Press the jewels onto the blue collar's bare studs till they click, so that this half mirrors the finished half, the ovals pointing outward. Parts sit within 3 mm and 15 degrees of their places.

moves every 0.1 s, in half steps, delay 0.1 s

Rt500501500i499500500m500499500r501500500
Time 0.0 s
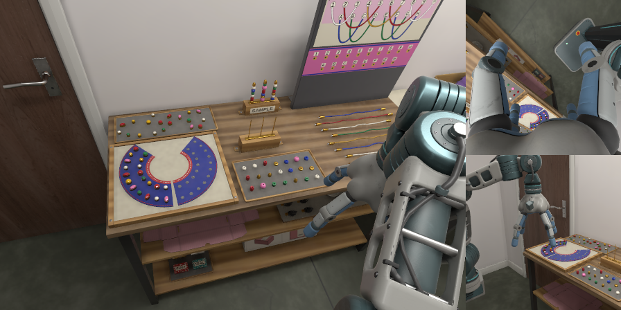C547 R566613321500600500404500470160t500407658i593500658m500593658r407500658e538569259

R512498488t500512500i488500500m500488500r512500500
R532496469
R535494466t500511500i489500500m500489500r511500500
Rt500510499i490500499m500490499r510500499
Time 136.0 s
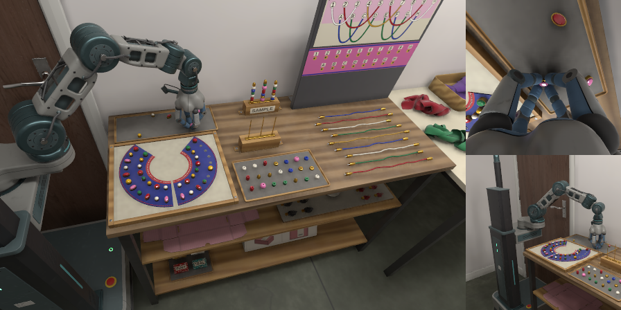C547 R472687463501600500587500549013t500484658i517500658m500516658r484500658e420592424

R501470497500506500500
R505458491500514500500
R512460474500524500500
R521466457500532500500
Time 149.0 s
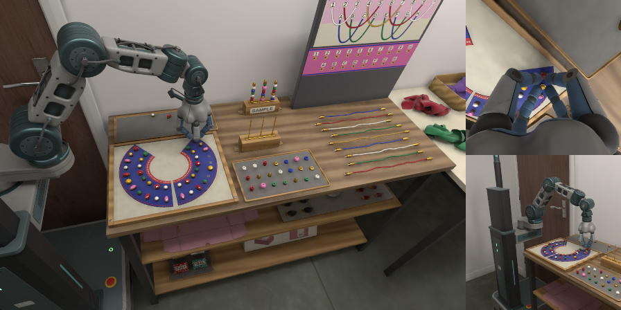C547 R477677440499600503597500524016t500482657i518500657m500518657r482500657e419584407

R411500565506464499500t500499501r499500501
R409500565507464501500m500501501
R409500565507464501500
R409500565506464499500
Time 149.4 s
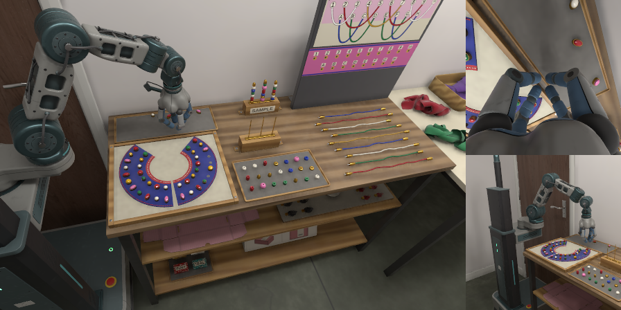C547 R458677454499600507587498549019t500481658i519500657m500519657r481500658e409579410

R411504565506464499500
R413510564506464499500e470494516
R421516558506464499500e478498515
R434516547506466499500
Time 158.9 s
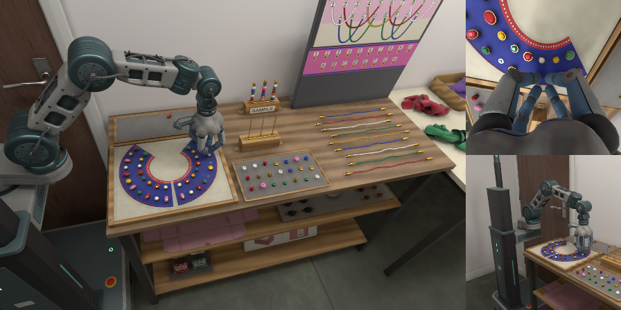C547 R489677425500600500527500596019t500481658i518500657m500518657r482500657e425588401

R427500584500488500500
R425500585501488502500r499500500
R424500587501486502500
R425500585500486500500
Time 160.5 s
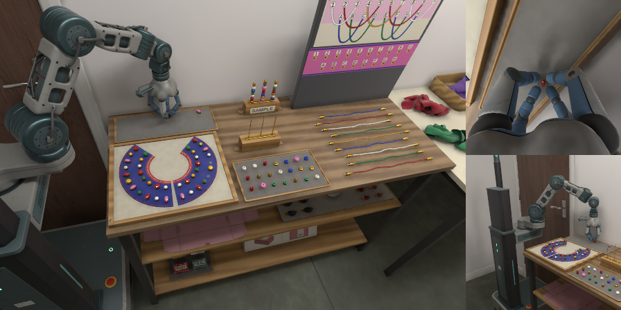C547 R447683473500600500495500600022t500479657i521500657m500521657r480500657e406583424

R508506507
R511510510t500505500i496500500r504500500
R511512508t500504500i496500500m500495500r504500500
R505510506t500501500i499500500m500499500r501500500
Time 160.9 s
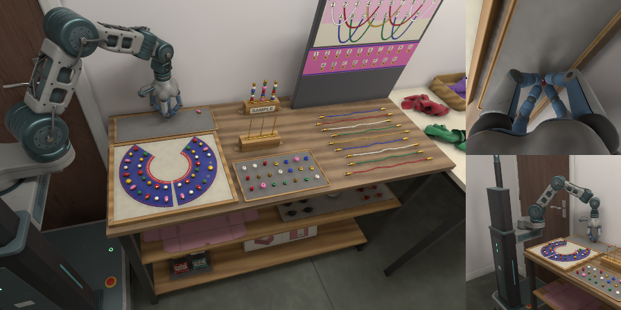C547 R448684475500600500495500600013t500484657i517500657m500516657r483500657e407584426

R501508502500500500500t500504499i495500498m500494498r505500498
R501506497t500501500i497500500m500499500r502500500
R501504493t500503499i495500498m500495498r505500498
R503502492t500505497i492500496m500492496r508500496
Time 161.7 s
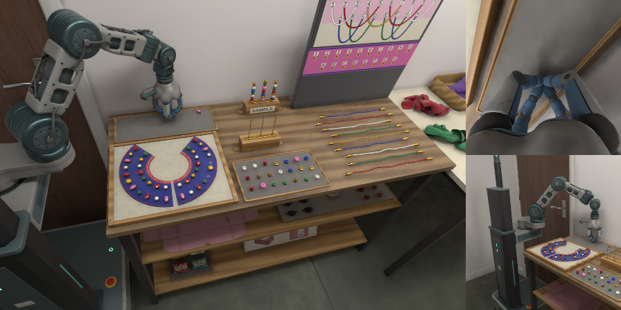C547 R449686474500600500495500600003t500489656i512500656m500511656r488500656e408585426

Rt500500499i499500499m500498499r501500499
Ri498500499r502500499
Rt500500501i499500500m500499500r499500500
R499500503t500493501i508500501m500508501r492500501
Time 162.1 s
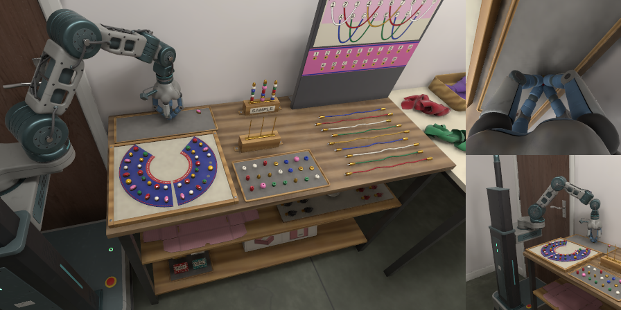C547 R449686474500600500495500600005t500488656i513500656m500512656r488500656e408585426

Rt500492501
Rt500492500i507500501m500508501
R500498500t500496500
Rt500499500
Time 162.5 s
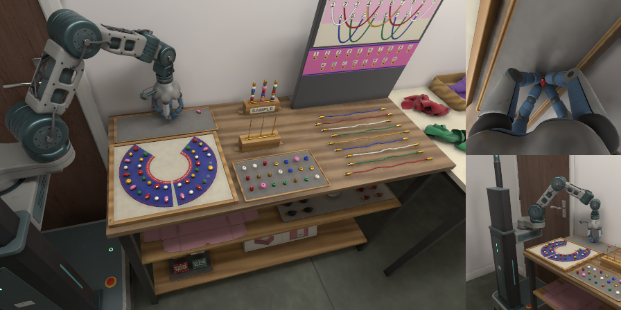C547 R449686474500600500495500600019t500480657i519500657m500519657r481500657e408585426

R500502500
R500504500
R500508500e505508497
R500512500
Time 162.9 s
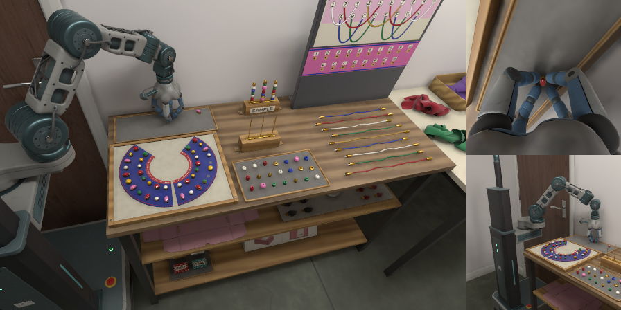C547 R449686474500600500495500600023t500479657i520500657m500521658r480500657e408585426

hold
hold
Rt500504500i495500500m500495500r504500500
hold
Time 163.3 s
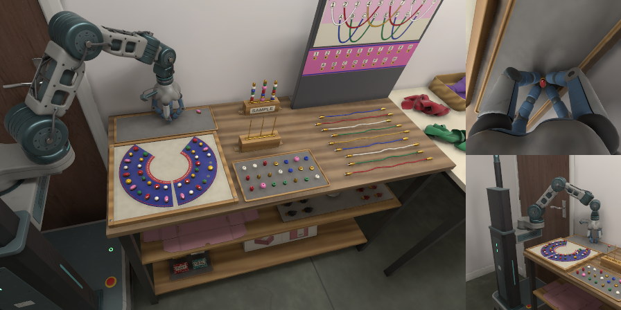C547 R449687474500600500495500600022t500479657i520500657m500521657r480500657e409586426

Rt500504500m500495500r504500500
R499504498t500505500i495500500m500495500r504500500
Rt500499500i501500500m500495500r500500501
Rt500501499i498500499m500498499r502500499
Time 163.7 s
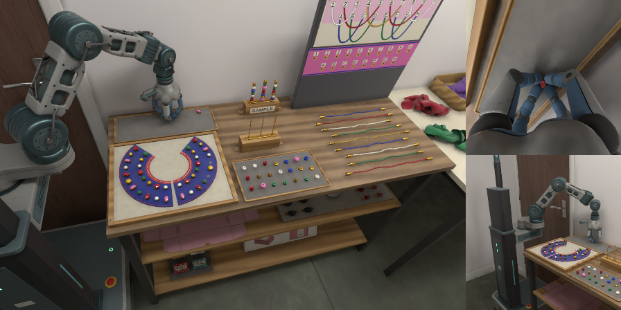C547 R449687474500600500495500600014t500483658i517500658m500516658r483500658e409586426

hold
R499498498
R501488497498502501500
R503470496498504501500
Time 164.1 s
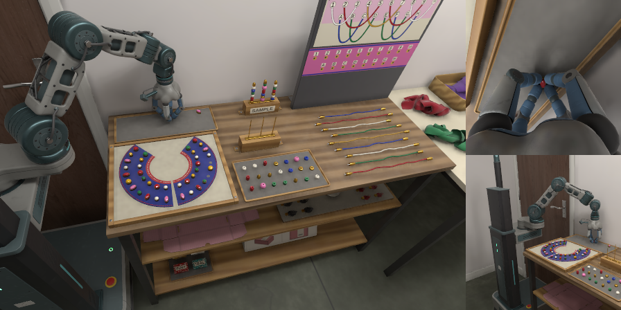C547 R449687474500600500495500600014t500483657i516500657m500516658r483500657e409586426

R505458493500508500500
R517458476500516500500
R530466457500520500500
R548482437500522500500
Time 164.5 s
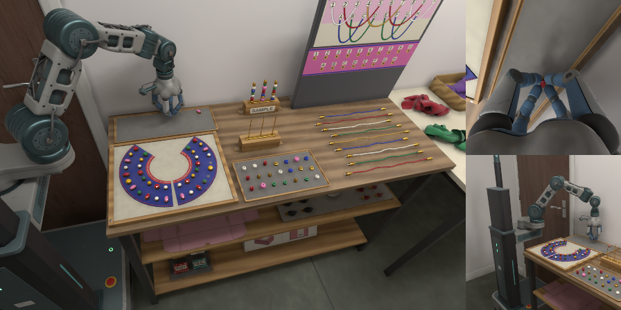C547 R451680472500600500502500600014t500483657i516500657m500516658r483500657e407583423

R559494423500522500500
R562500417500522500500
R563500414500522500500
R562500417500522500500
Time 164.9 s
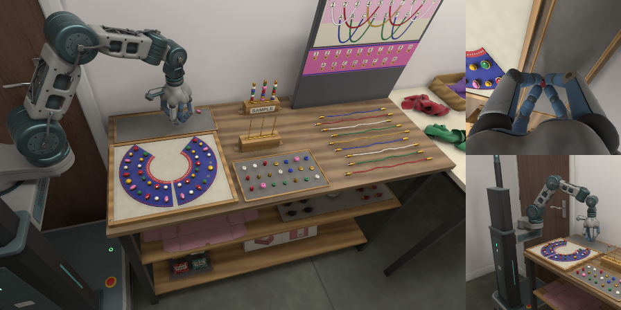C547 R462677457500600500518500598014t500483657i516500657m500516658r483500657e412582415

R562500417500522500500
R562500417500522500500
R561500415500522500500e533516458
R562500417500522500500e535520457
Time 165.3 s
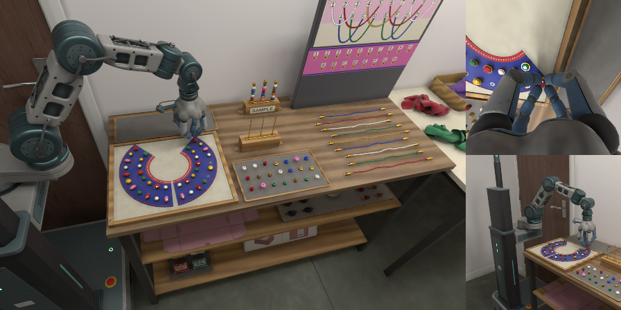C547 R476677439500600501534500594014t500483657i516500657m500516658r483500657e418584406

R561500418499522498500
R554502428499522498500
R546506438500522500500
R534510455500524500500
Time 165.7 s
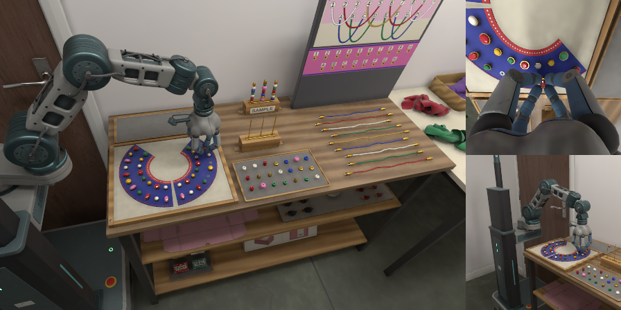C547 R489677422500600500549500587014t500483657i516500657m500516658r483500657e425588398

R522512472499522498500
R510516489499512498500
R503520496
R500516500
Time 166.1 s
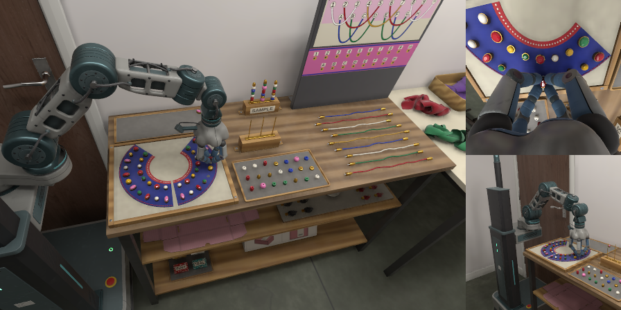C547 R494680415500600500560500580014t500483657i516500657m500516658r483500657e428591396

hold
Ri498499499r502499499
Ri498499499r502499499
Rt500502499i496499498m500497498r504499498
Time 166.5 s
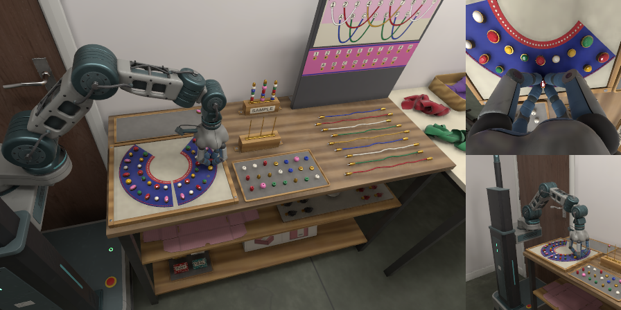C547 R494682415500600500560500580014t500483657i516500657m500516658r483500657e429591396

R499500503t500505498i491499496m500492496r509499496
R499502503498500501500t500509496i486499493m500487493r514499493
R499506503i485499492m500486492r515499492
R501508502t500509496i486499493m500486493r514499493
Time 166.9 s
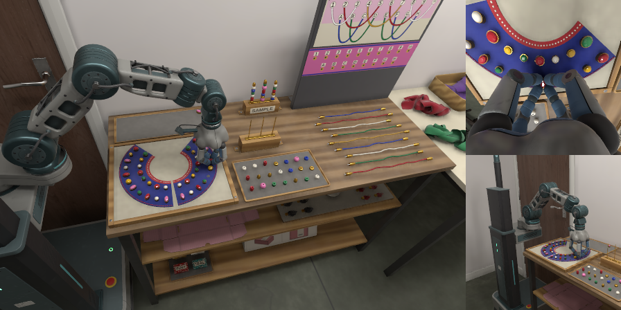C547 R494682415500600500560500580011t500485657i515500657m500514657r485500657e429592396

R500508500t500505498i490499495m500491496r510499495
R500512500t500502499i496499498m500498500r504499498
R500518500i496499498r504499498
R500522500i496499498m500498499r504499498
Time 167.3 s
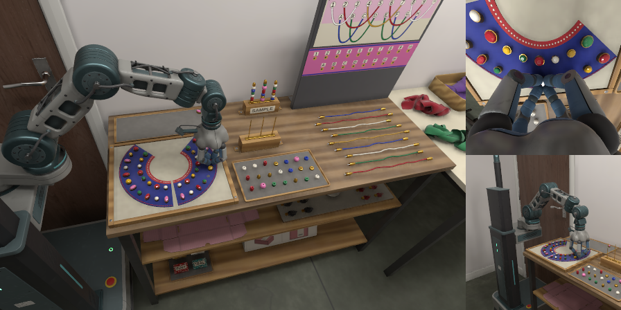C547 R494683415500600500560500580007t500486656i513500656m500512656r487500656e429592397

R500522500i495499498r504499498
Rm500496498
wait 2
R500504500t500501499i498500499m500498499r502500499
R498488501t500501500i501500500m500501500r500500501
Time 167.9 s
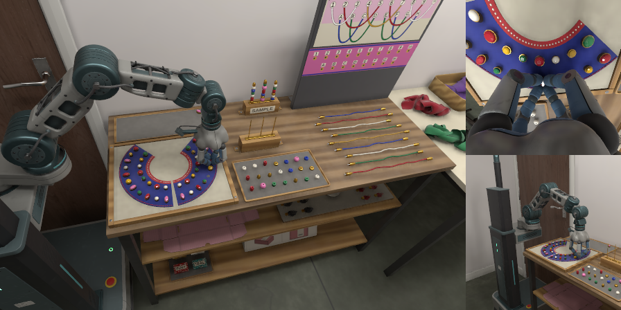C547 R494683415500600500560500580007t500485656i513500656m500512655r487500656e429592397

R499472503501494502500t500498500i502500500m500502500r498500500
R496462511503486501500t500497500i503500500m500503500r497500500
R492474530503476501500t500495501i505500501m500506501r495500501
R485490556503468501500t500496501i505500501m500506502r495500501
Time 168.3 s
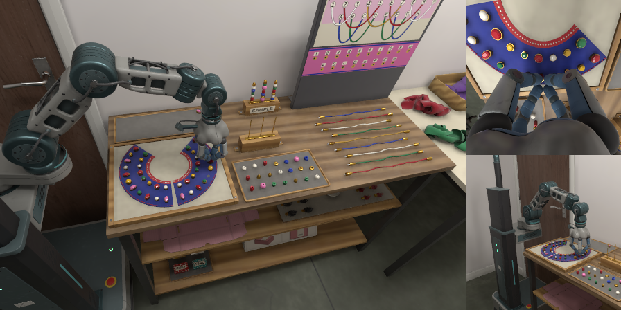C547 R493678417499600501555500584011t500483656i515500656m500514655r485500656e428591397

R478496584504466500500m500505502
R473498601504466500500t500498501i503500501m500504501r497500501
R472500609504466500500e496510546
R469502612504464500500e496514548
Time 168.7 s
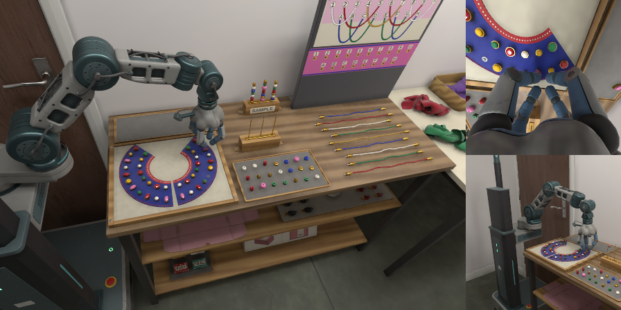C547 R489677435499600503532498595021t500480657i520500657m500519657r480500657e426591404

R470500609504464498500e496516551
R471500611504466498500
R471506611506466499500
R471512607506466499500
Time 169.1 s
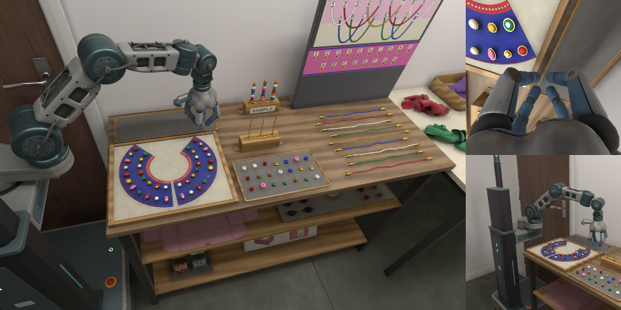C547 R482677459498600505507495600022t500479658i520500657m500521657r480500657e425594415

R475514596505466497500
R479516581505466497500
R486520558505466497500
R491520537505468497500
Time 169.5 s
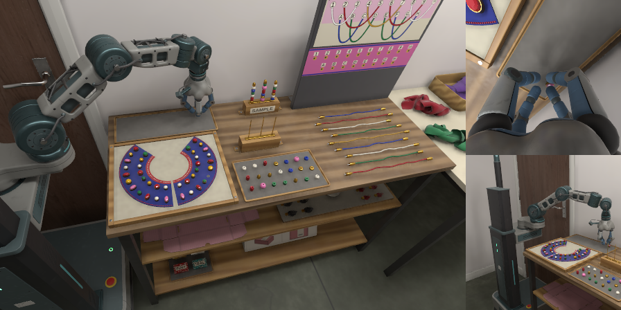C547 R477680478497600508481492598022t500479658i520500657m500521657r480500657e425600427

R496512520504480498500
R496504506
hold
hold
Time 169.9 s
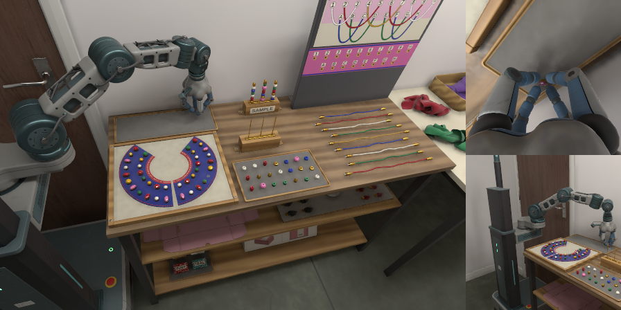C547 R476683482497600509469490595022t500479658i520500657m500521657r480500657e425603429

hold
hold
R504502505t500505500i495500500m500496500r504500500
R507506510
R506510513501500502500t500505500r505500500
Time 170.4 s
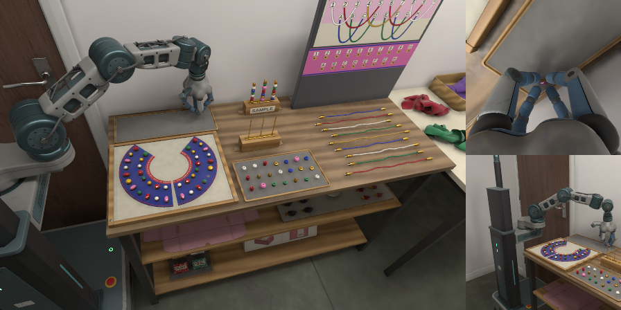C547 R477683482497599510469490595019t500481658i519500657m500519657r481500657e425603429

R505512511t500504500i496500500m500496500r505500500
R505510506i497500500m500496500
R502510504t500503499i496500499m500497499r503500499
R504506494t500506497i491500496m500492496r508500496
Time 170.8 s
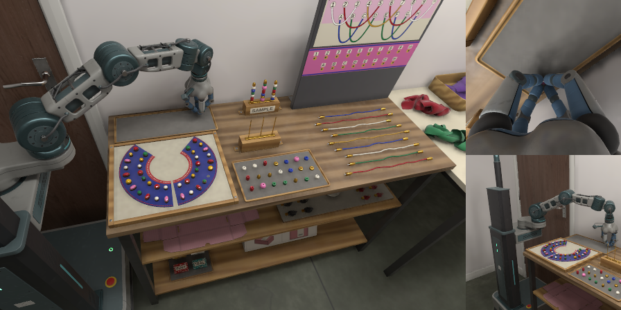C547 R478685484496599510470489595009t500486658i514500657m500515657r486500657e427607432

R504504485499500498500t500501500i499500500m500499500r501500500
R507500483489500496500t500499501i501500501m500500501r499500501
R505500487480500494500t500501500i499500500m500499500r501500500
R498502496484500494500t500499500i501500500m500500501r500500501
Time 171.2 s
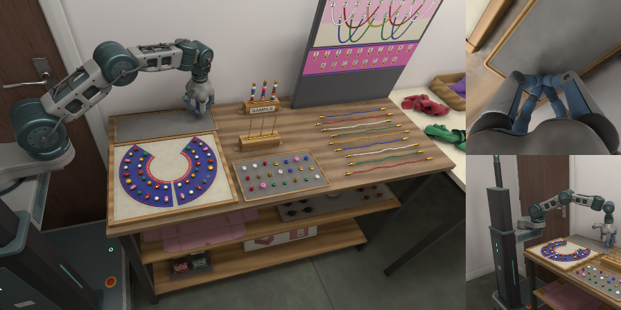C547 R479686481498600505470494595007t500487658i513500657m500514657r487500657e427607431

R497500499
Rm500500501
hold
hold
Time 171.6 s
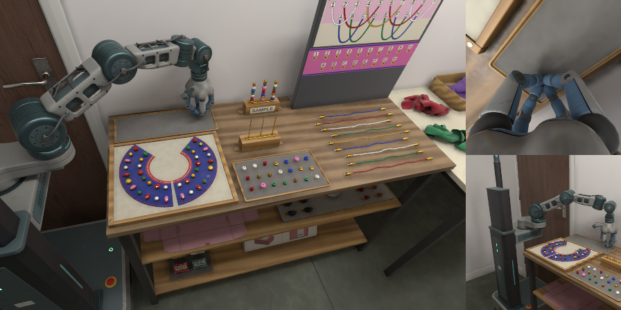C547 R479686481500600500470500595008t500486657i513500657m500513657r487500658e425608435

hold
Rt500493500i508500500m500509500r492500499
R499500503m500510500
Rm500510500
Rm500503500
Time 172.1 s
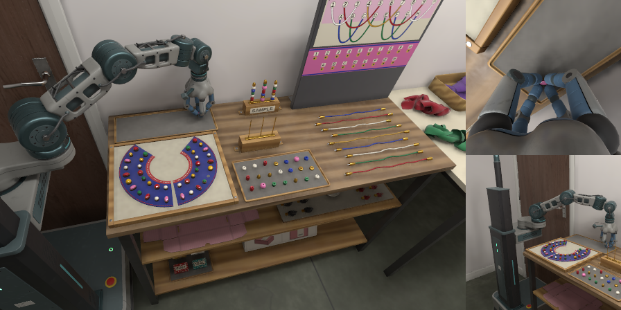C547 R479686481500600500469500595018t500482657i518500657m500518657r482500657e425608435

Ri501500500
Rm500498500
R500502500
R500504500
R499508498
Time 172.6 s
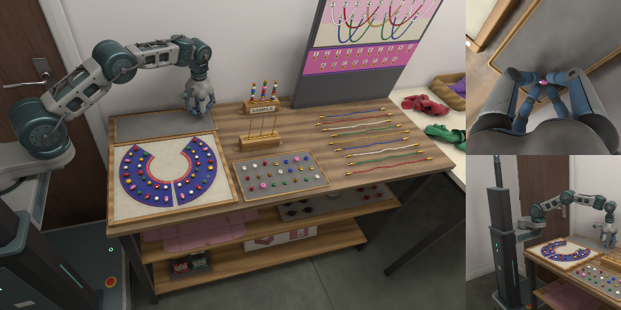C547 R479686481500600500470500595023t500479657i521500657m500521657r479500657e425608435

R499510498
R500508500
hold
hold
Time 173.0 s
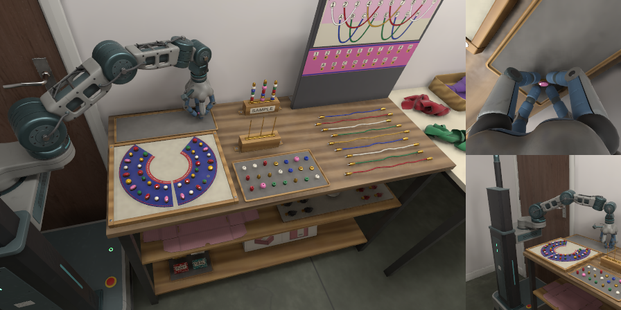C547 R479687481500600500469500595022t500480657i521500657m500521657r479500657e425608435

Rt500502500i498500500m500498500r502500500
Rt500504500i496500500m500495500r504500500
hold
Rt500505500i496500500m500495500r504500500
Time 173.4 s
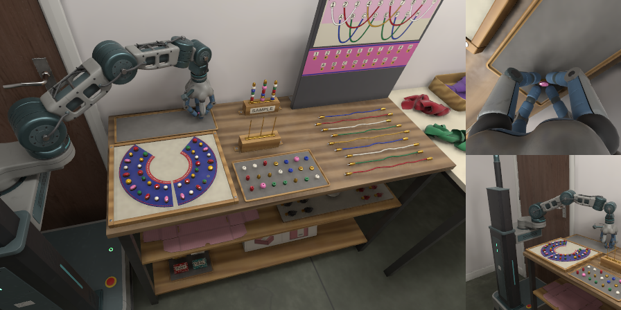C547 R479687481500600500470500595019t500481657i520500657m500519657r480500657e425608435

Rt500505500i496500500m500495500r504500500
Rt500499500i495500500m500500499r504500500
Rt500499500i501500500r504500501
Rt500503499i498500499m500496498r502500499
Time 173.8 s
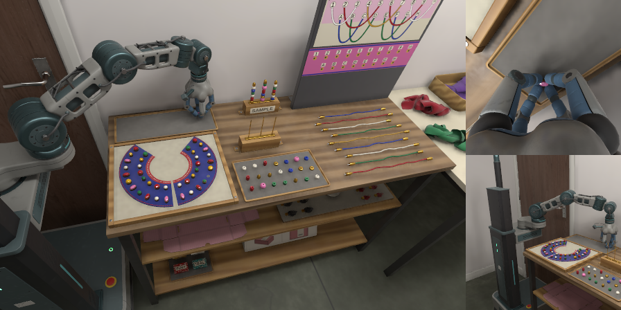C547 R479687481500600501469500595013t500484658i517500658m500517658r484500657e425608435

hold
R499500498i497500499
R499492498r501500499
R499476498t500502499
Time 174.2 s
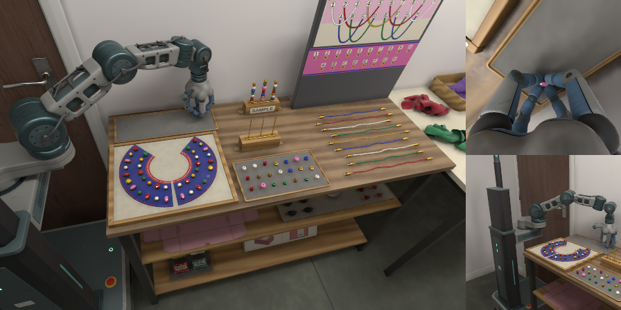C547 R479687481500600500469500595013t500485658i517500658m500516658r485500657e425608435

R500460496500498500500r502500499
R503458479500494500500e501484479
R508462456500494500500
R513476430500494500500
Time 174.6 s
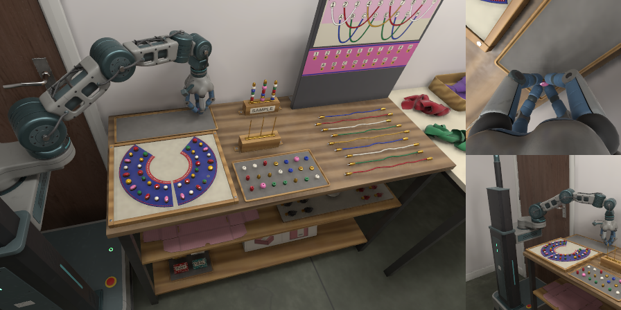C547 R479680480500600500468500595013t500485658i517500658m500516658r485500657e424605433

R514488413501492502500
R515498402499492503500
R518500398500492500500
R517500401500492500500
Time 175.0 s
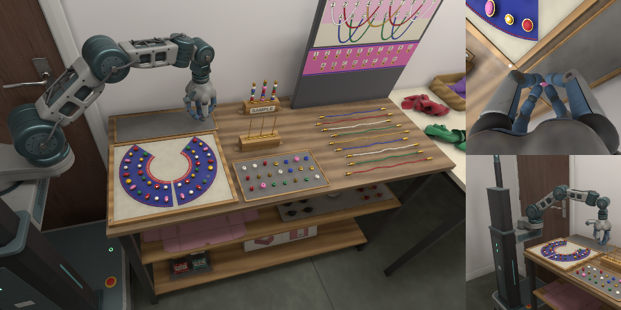C547 R482677462500600500463500593013t500485658i517500658m500516658r485500657e425598420

R517498401500492500500
R517500401498492501500
R516500399498492501500e503488437
R516500399500494500500
